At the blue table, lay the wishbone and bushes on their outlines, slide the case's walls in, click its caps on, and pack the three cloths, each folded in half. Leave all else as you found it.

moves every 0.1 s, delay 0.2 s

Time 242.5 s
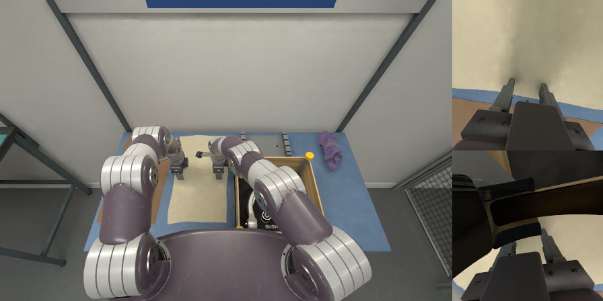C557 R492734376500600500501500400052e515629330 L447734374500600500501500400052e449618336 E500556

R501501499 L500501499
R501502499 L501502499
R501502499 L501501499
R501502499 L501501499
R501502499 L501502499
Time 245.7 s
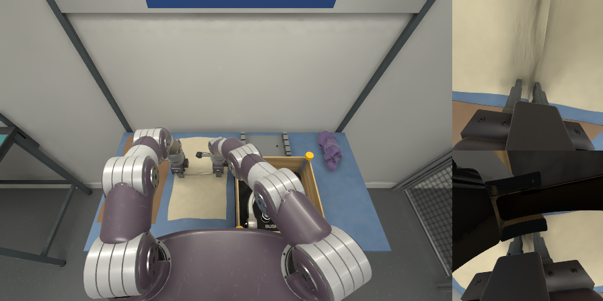C557 R491735377500600501501501400018e515632330 L447736375500600501501501400019e449620336 E500556

L500501498
R501503497500500499494 L500501498500500500493
hold
L501502498
R502502498
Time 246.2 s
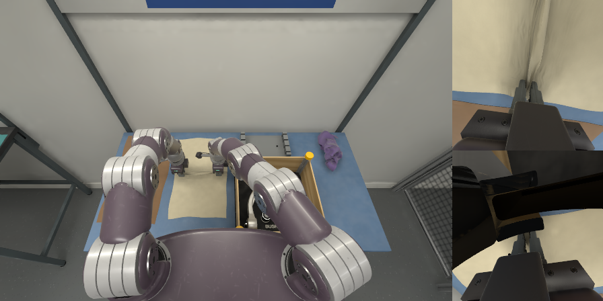C557 R491735377500600501501501400012e515632330 L446736375500600501501501400012e449620336 E500556

R502502498499500500496 L501502498499500500496
hold
hold
hold
R501503497500500500495 L500501498500500500495
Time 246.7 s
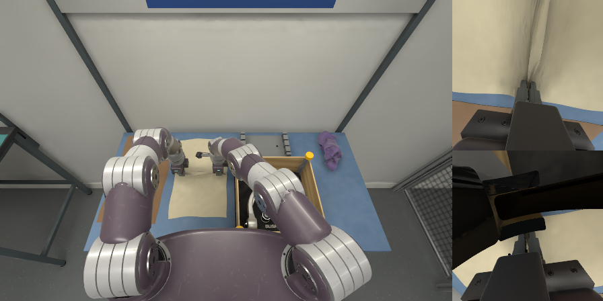C557 R492735377500600501501501400009e515632330 L447736375500600500501500400007e449621336 E500556

R501502497500500500495
L500502499
hold
hold
R502503498
hold
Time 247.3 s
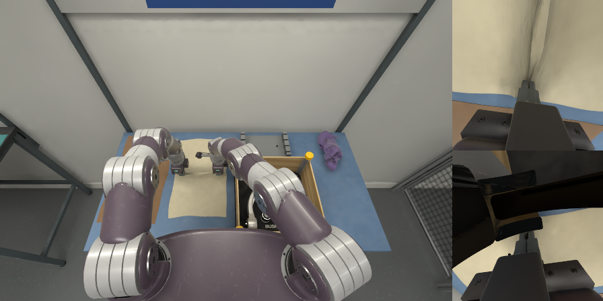C557 R491735377500600501501501400005e515632330 L447736375500600501501501400003e449621336 E500556

hold
R502500498 L500498498
R502496498 L500495498
R502488498 L500487499
R501480498500500500490 L500480499
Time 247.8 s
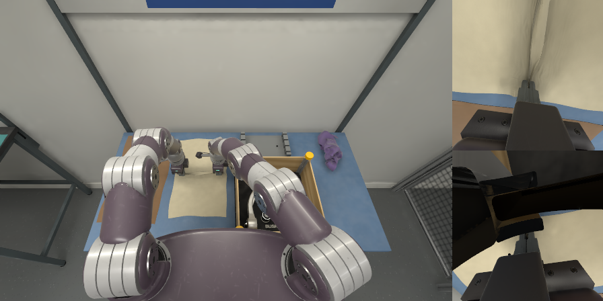C557 R492735376500600501501501400005e515632330 L447736374500600501501501400003e449620336 E500556

R501474497 L501474499
R501471497 L501471499
R501470499 L501470499
R501471499 L500470499
R501471499 L500470499
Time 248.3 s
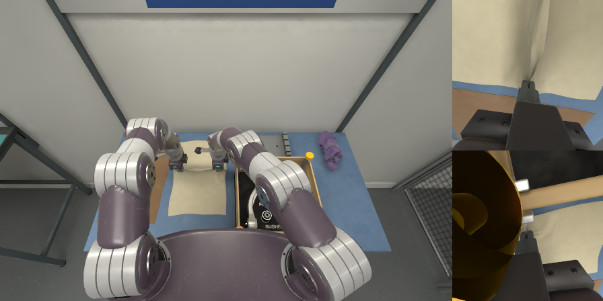C557 R492724376500600501501501400002e515619331 L447724374500600501501501400003e450610336 E500556

R501471498 L500470499
R501471499 L501471499
R501470499 L501470499
R501470499 L501470499
R501471499499500500500 L500470499
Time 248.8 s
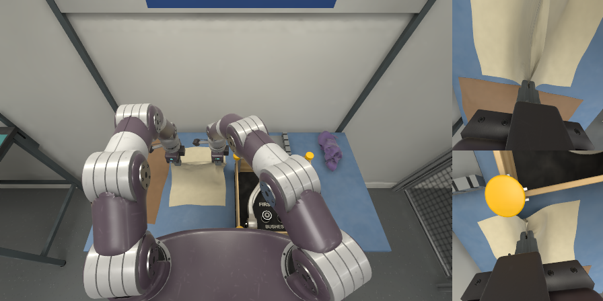C557 R492708376500600501501501400002e515604331 L447709374500600501501501400003e450595334 E500556

R501471499 L500471499
R501471499 L500471500
R501471499 L501471499499499500500
R501471498 L501470499
R501471498 L501470498
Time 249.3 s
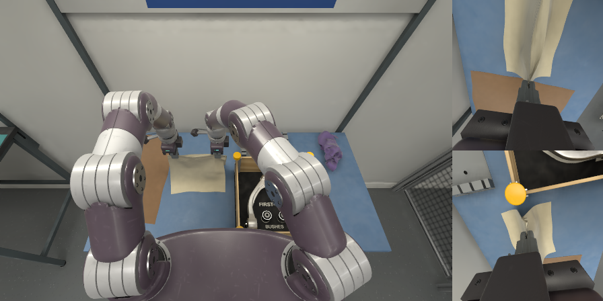C557 R492693376500600500501500400002e516591329 L447694374500600501501501400003e450583330 E500556

R501471497 L500471497
R501472495 L500473495
R501474491 L501474491
R501476486 L501476486
R501477483 L501477482
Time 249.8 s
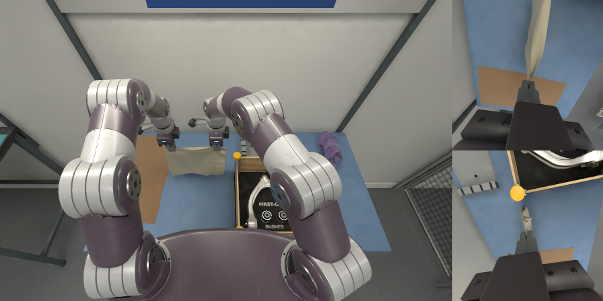C557 R492678374500600500501500400002e517580325 L447679373500600500501500400003e450572325 E500556

R501478480 L500478480
R501479478 L501479479
R501479478 L501479479
R501479479 L501479478
R501479479 L501480478
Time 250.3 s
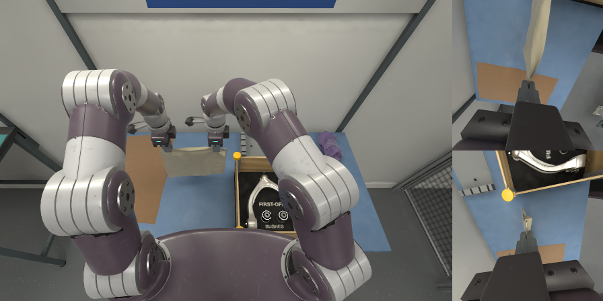C557 R492667365500600500501500400002e519568318 L447667364500600500501500400003e451560316 E500556

R501479479 L501479478
R501479479 L500479478
R501479478 L500479478
R501479478 L501479478
R501480478499500499500 L501480478
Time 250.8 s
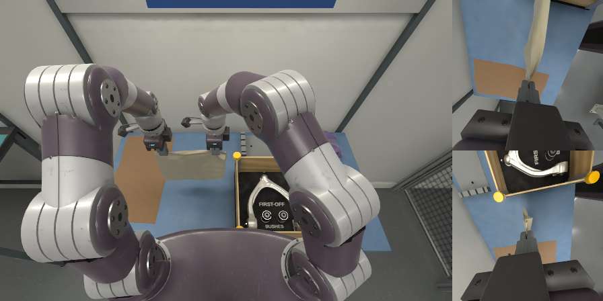C557 R492656354500600500501500400002e521557309 L447657353500600500501500400003e451550305 E500556

R501481477 L501481477
R501482477 L500482477
R501482476 L500482476
R501482475 L501483475
R501483475 L501483475
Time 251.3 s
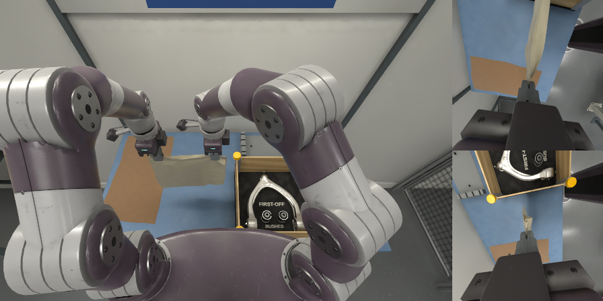C557 R492646343500600500501500400002e524548299 L447647342500600500501500400003e452542292 E500556

R501484476e504494490 L501483476e502486477
R501485479 L501485478
R501486482 L501488481
R501491486 L501491487
R501494491 L501493492
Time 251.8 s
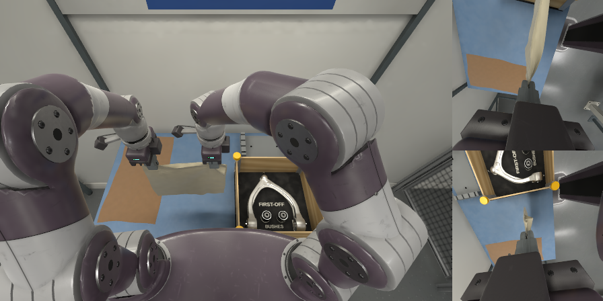C557 R492639331500600500501500400002e528542289 L447640330500600500501500400003e453537279 E500556

L500497496
hold
hold
R501499500
hold
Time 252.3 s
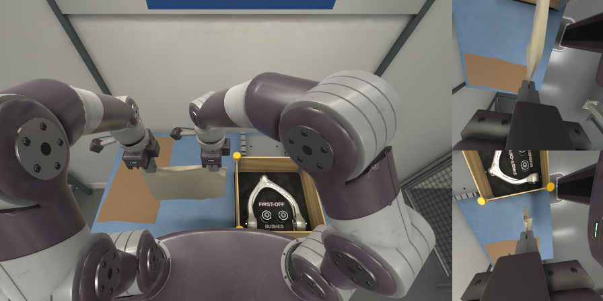C557 R492637328500600499501499400002e529540286 L447637327500600500501500400003e453536274 E500556

hold
hold
hold
hold
hold
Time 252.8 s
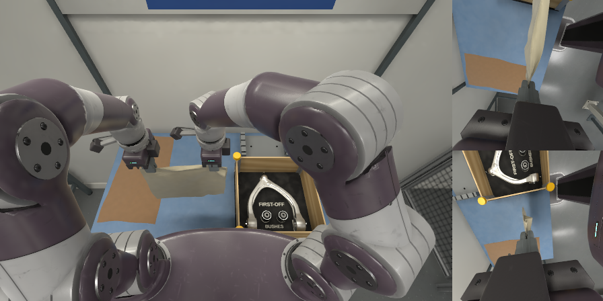C557 R492637328500600499501499400002e529540286 L447637327500600500501500400003e453536274 E500556

hold
hold
hold
hold
hold
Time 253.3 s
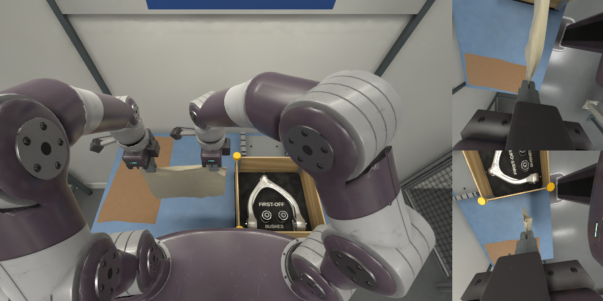C557 R492637328500600499501499400002e529540286 L447637327500600500501500400003e453536274 E500556

hold
hold
hold
hold
hold
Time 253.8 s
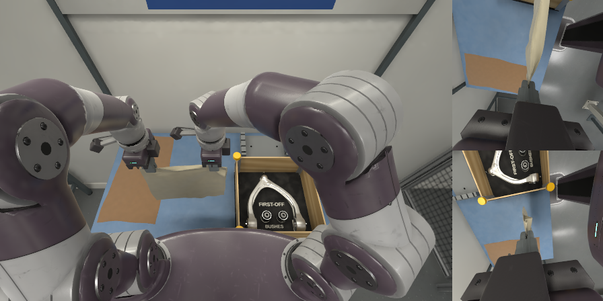C557 R492637328500600499501499400002e529540286 L447637327500600500501500400003e453536274 E500556

hold
hold
hold
R503499498 L504499498
R507499497 L507499498
R514499496e503500498 L513499496e502496500
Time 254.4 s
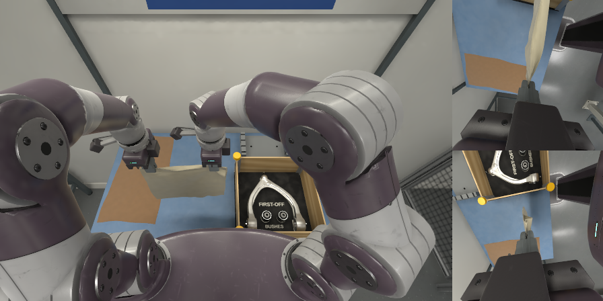C557 R492637328500600499501499400002e529540286 L447637327500600500501500400003e453536274 E500556

R520499495 L520498495
R525498493 L525498494
R528498492 L528499493
R529498492 L529499492
R528498492 L529498492
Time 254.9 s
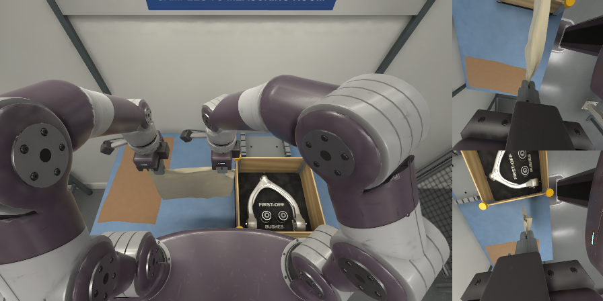C557 R500637327500600499501499400002e534539283 L455638326500600500502500400003e455535272 E500556

R528498493501499500500 L529498493
R528498494 L529499494500501500500
R529498494 L529499495
R529499495 L529499496
R529499496 L530499496
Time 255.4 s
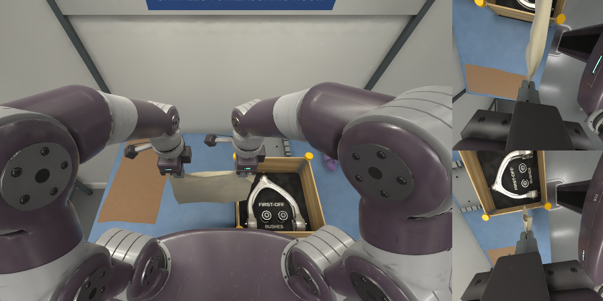C557 R515636323499600501502501400002e542537276 L470637322499600500501500400003e457535271 E500556

R528499497 L529500496
R529499497 L529500497
R528500497 L529500497
R528500496e503501496 L529499496e513493512
R529499497 L529499496
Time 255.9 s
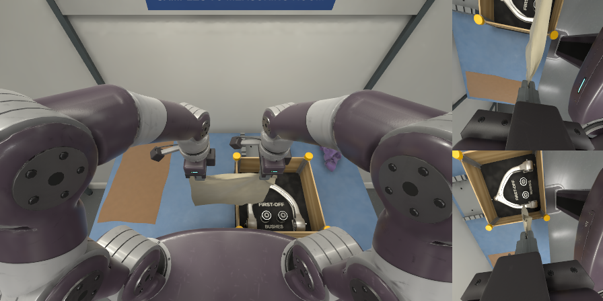C557 R530636322499600500502500400002e547536270 L485637321499600500501500400003e461535274 E500556

R529499497 L529500497
R528500497 L529500497
R528499497 L529500497
R528499497 L529500497
R528499497 L529500496
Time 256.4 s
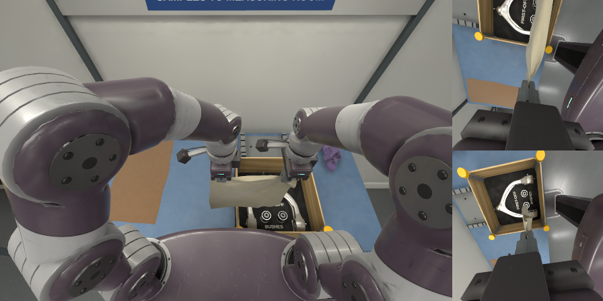C557 R545636320499600500502500400002e549535267 L500637319499600500501500400003e467534278 E500556

R528500497 L529500496
R529500498 L529499497
R529499498 L529499497
R528499498 L528500497
R527500497 L527501496
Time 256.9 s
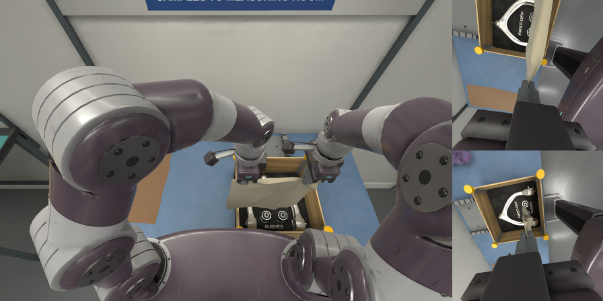C557 R561637319500600500502500400002e550535267 L516637318499600500501500400003e476537281 E500556

R524502496 L524502495
R520504494 L520505494
R513508492 L514509491
R507512490 L508512489
R503515488 L503515488
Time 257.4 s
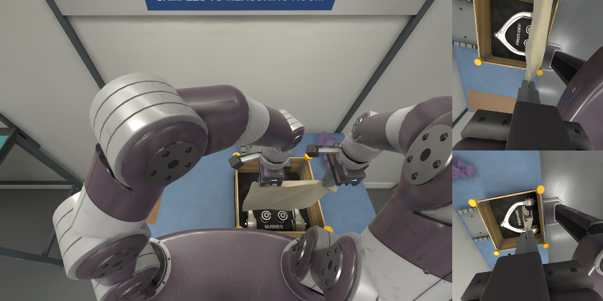C557 R574638317500600500502500400002e552535269 L529639316499600500501500400003e484540283 E500556

R500517487 L499517487
R499517488500501500500 L498518488
R499517490 L498518490
R499517493500500500500 L499517493
R499517496 L500516496
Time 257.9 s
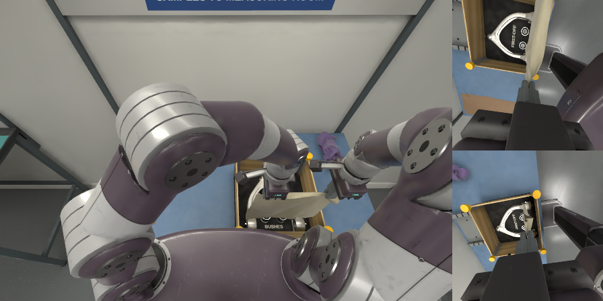C557 R577646311500600500502500400002e554537272 L532647310499600500501500400003e488543283 E500556

R498516498 L499517498
R498516499 L498517499
R499516499 L498516499
R499516498 L499516499
R499514499 L499515499
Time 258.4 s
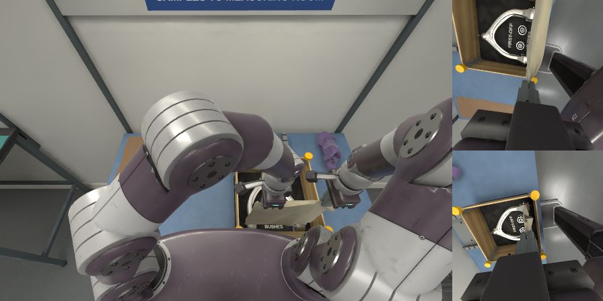C557 R577656309500600500502500400002e557540278 L532657308499600500501500400003e492547285 E500556

R499511499 L499512499
R498508499 L499508499
R498505499 L499505499
hold
hold
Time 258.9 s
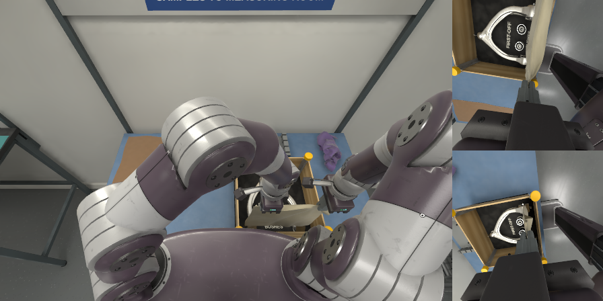C557 R577663309500600500502500400002e561543283 L532664307499600500501500400003e496550287 E500556

hold
hold
L498499500
R497499500 L497500500
L497500500
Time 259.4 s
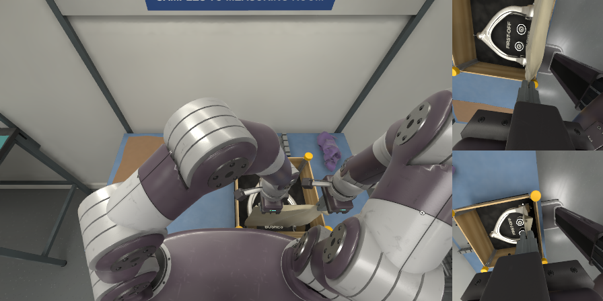C557 R577664309500600500502500400002e561543284 L532665307500600500501500400003e496551287 E500556

hold
hold
hold
hold
R499501501 L499501501
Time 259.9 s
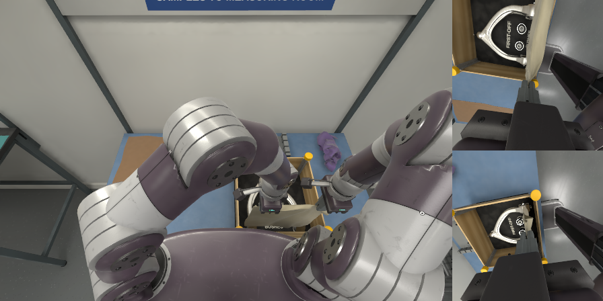C557 R576664309500600500502500400002e561543284 L531665308500600500501500400003e496551287 E500556

R499503502 L498503503
R498507505e507503514 L498506506e500502502
R498510507e509505519 L499510508501500499500e503508507
R499513510e508509519 L499513511e506510510
R499514512 L499515513
R499515513 L499515514
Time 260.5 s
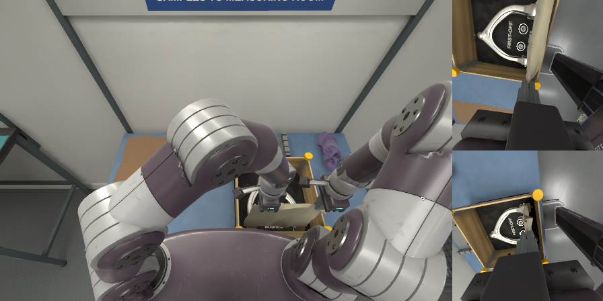C557 R576667311500600500502500400002e563545289 L531668310500600500501500400003e497553289 E500556

R499514513501501500500 L499514513
R499513513 L498514513
R499513514 L498513514
R498513514 L499513514
R499513514 L499513514
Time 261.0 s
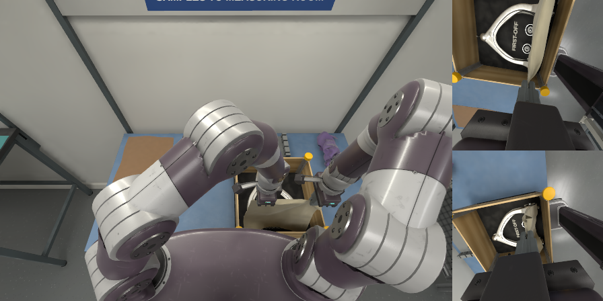C557 R576675318500600500501500400002e566552298 L531676317500600500501500400003e500559295 E500556

R499513514 L499514514
R499513513 L499514514
R499513513 L499513514
R499513514 L499513514
R499513514 L499513514
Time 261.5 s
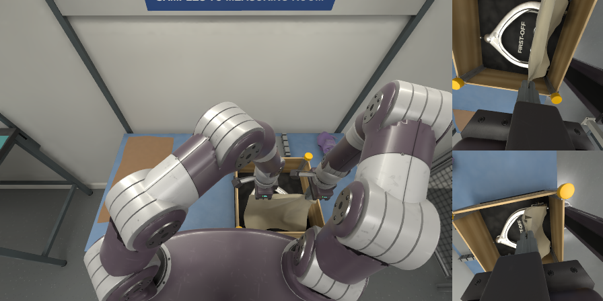C557 R576683326499600500501500400002e568559307 L531684325500600500501500400003e502567302 E500556

R499513514 L499513514
R499513514 L499513514
R499513514 L499513513
R499513514 L499513513
R499513514 L499513514
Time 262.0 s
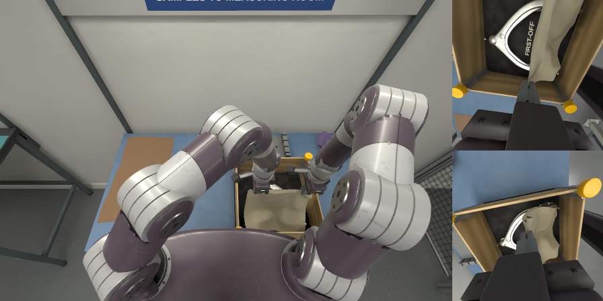C557 R576691334499600500501500400002e568567314 L531691333500600500501500400003e504574308 E500556

R499513514 L499514514
R499513514 L499514514
R499513514 L499513515
R499512515 L499512515
R499511515 L499512515
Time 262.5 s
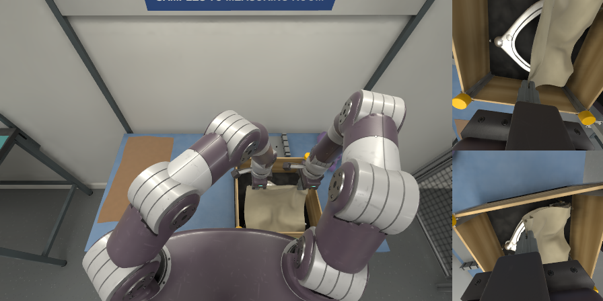C557 R576698342499600500501500400002e569575321 L531699341500600500501500400003e504583313 E500556

R499511515 L499511515
R499512515 L499511516
R499511516 L499511516
R499511516 L499512516
R499511516 L499511516
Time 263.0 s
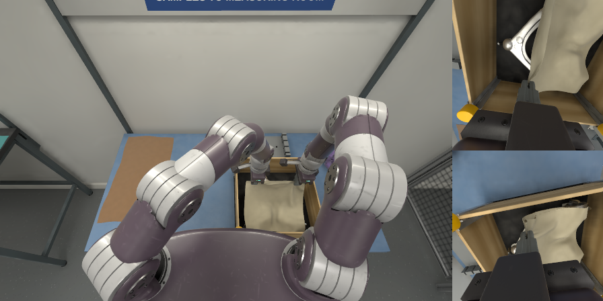C557 R575705350499600500501500400002e568583326 L531706350500600500501500400003e503592318 E500556

R499511516 L499511516
R499512516 L499511516
R499511516 L499512515
R499511515 L499512515
R499510514 L499510514
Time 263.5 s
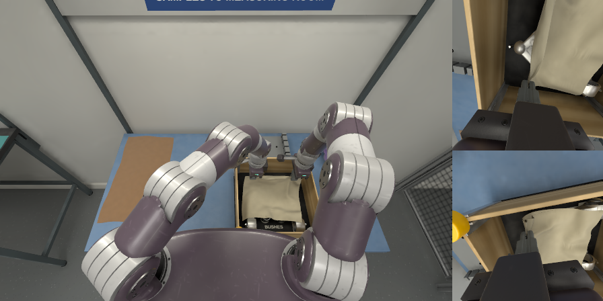C557 R575712359499600500501500400002e568592330 L531712358500600500501500400003e502602322 E500556

R499509511 L499508512
R500505508 L499506508
R499502504 L499503505
R499500501
hold
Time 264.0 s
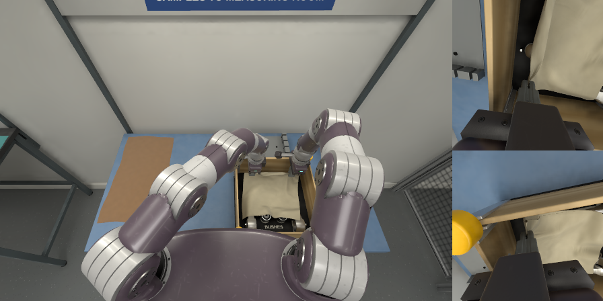C557 R575717366499600500501500400002e567599333 L531718365500600500501500400003e501612325 E500556

hold
hold
hold
hold
hold
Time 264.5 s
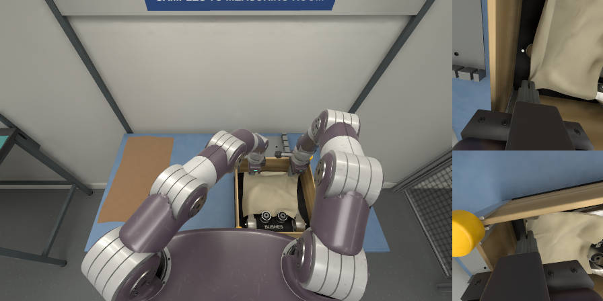C557 R575718367499600500501500400002e567600333 L531718366500600501501501400003e500612325 E500556

hold
R499499499500500500528 L499499499500499500527
hold
L499499499500500500500
hold
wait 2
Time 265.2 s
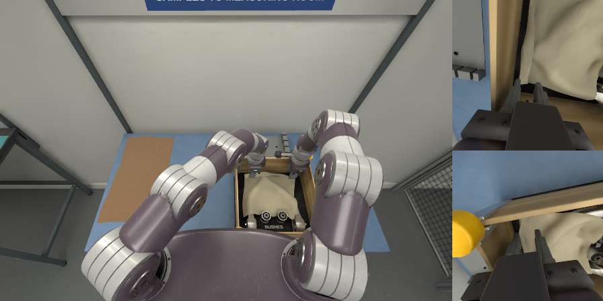C557 R575718367499600500501500400030e567600333 L531718366500600500501500400030e500613325 E500556

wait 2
R499497499 L499498499
R499495499 L499496499
R499492499 L499492499
R499489499 L499488498
R499486500 L499485498
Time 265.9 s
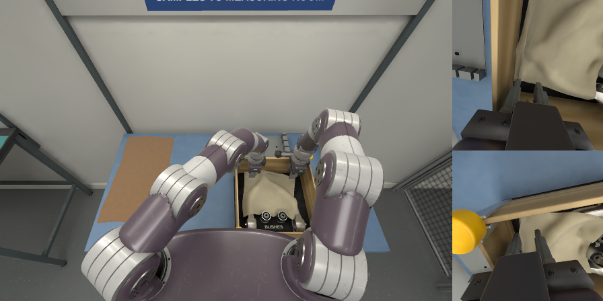C557 R575717366499600500501500400030e567599333 L531717366500600500501500400030e500612325 E500556

R499483499 L499483499
R499480499 L498481499
R498479498500500500507 L497479498500500500508
R497476498 L497476497
R496473498500500500515 L496472497500500500514
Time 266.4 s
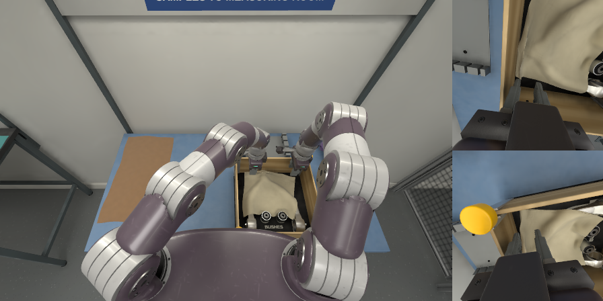C557 R575709367499600501501501400030e566592331 L530709366500600501501501400030e500605325 E500556

R496470498 L495469497
R495469497499500500505 L495469497499500500505
R495471497 L496471498
R496476498 L496476498
R497483498 L497483498
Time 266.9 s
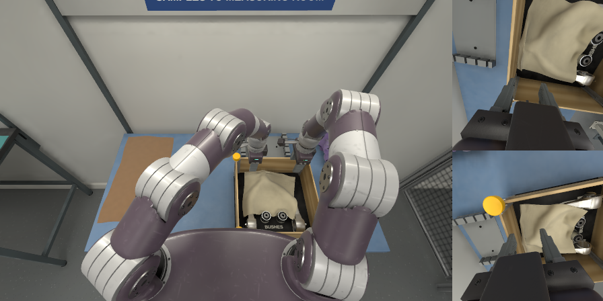C557 R573694366500600500501500400050e565580328 L529694365501600500501500400051e498591323 E500556

R498489499 L498490498
R499495499 L499495499
hold
hold
hold
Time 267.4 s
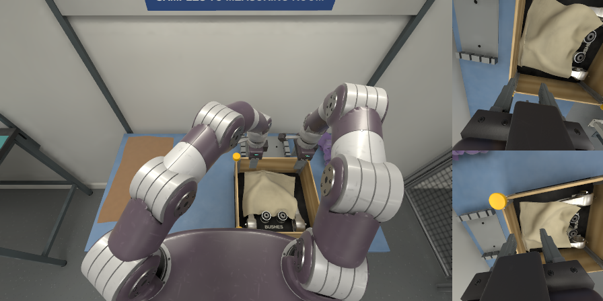C557 R573688366499600500501500400050e564574325 L528688365500600500501500400051e497585322 E500556

L499499498 B500503500
B501512500
B502526500
B504539500
B505550500
B506558501
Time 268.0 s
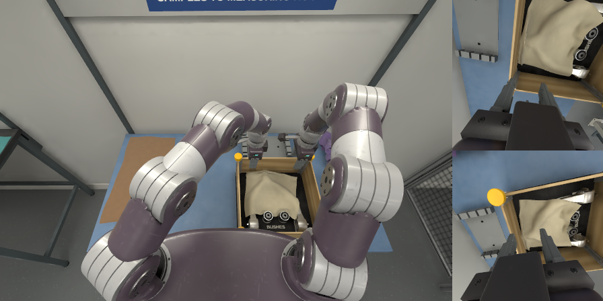C557 R571688366499600500501500400050e560574326 L526688365500600500501500400051e494585322 E500556

B506563501
B506564500
B506562500
B506557500
B505549500
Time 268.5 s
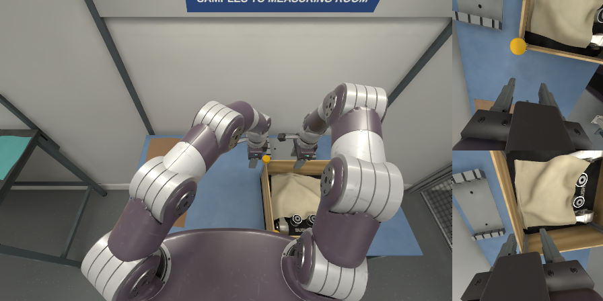C557 R573688365500600500501500400050e564574325 L528688365501600500501500400051e498585322 E500556

B503538500
B502526501
B501512501
hold
hold
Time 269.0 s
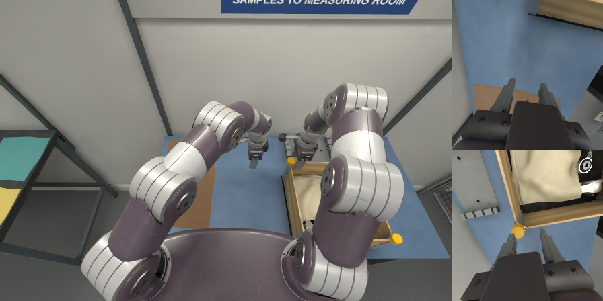C557 R574687365500600500501500400050e566574325 L529688365501600500501500400051e500585322 E500556

R497500499 L497499499 B500500500
R487499500 L487499500
R475498500 L474499500
R466498500 L465500500
R461499500 L460500500
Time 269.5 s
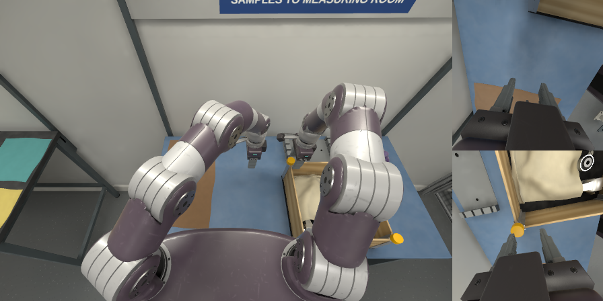C557 R570688366499600500501500400050e561574326 L526688365500600500501500400051e495584322 E500556

R458500500 L457500500
R455500501 L454499500
R454499501 L453499500
R454499501 L453500500
R454500501 L453500500
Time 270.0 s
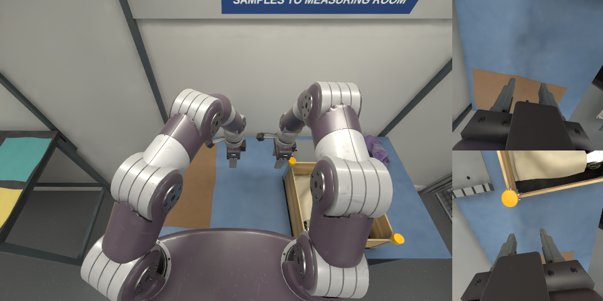C557 R551688366500600500501500400050e550573326 L506689366501600500501500400051e485578325 E500556

R454502501 L453502501500501501500
R454503501 L454504501
R455506501 L455507501
R455509502500501500500 L455510501
R457513502 L456513502500501501500
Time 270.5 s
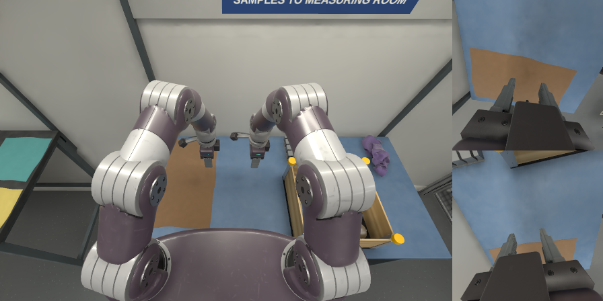C557 R527689367500600500501500400050e536576327 L482690366501600500500500400051e471575327 E500556

R457515502 L457514503
R458516502501501501500 L458515503
R458516502 L458516502500501501500
R458516502501501501500 L458516502
R459517502500501501500 L459517502
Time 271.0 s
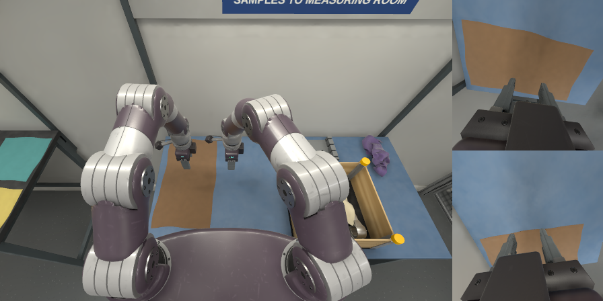C557 R504696368500600500499500400050e521585327 L458697368500600500499500400051e457579331 E500556

R463519502 L463518502500501500500
R469520501 L469520502
R477522501501501501500 L477522501
R485524501 L485523501501500501500
R492526500 L492525500
